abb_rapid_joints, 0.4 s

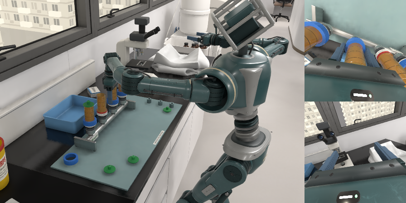R joints 71 103 -69 127 3 -24 -88, 492 -428 1195, 100 1 -1, 1 -100 1, 110. L joints 95 36 -95 71 -85 89 -122, 572 234 989, 1 -1 -100, -39 92 -1, 59. Torso joints 403. Base. Camera -373 1225 1662, 51 -73 -45, -81 -59 3
T_ROB_R: MoveAbsJ [70.5,103.1,-69.4,126.9,2.5,-24.2,-88.1], vmax, fine, tool0;
T_ROB_R: g_MoveTo 110.0;
T_ROB_L: MoveAbsJ [94.7,35.5,-94.6,70.8,-85.5,88.7,-121.7], vmax, fine, tool0;
T_ROB_L: g_MoveTo 58.8;
Set_torso [403.3];
Set_base [0.0,0.0,0.0];

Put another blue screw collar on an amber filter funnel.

T_ROB_R: MoveAbsJ [70.5,103.1,-69.4,126.9,2.6,-24.2,-88.2], vmax, fine, tool0;
T_ROB_L: MoveAbsJ [94.6,35.2,-94.7,70.4,-85.4,88.9,-121.8], vmax, fine, tool0;
T_ROB_L: g_MoveTo 70.6;
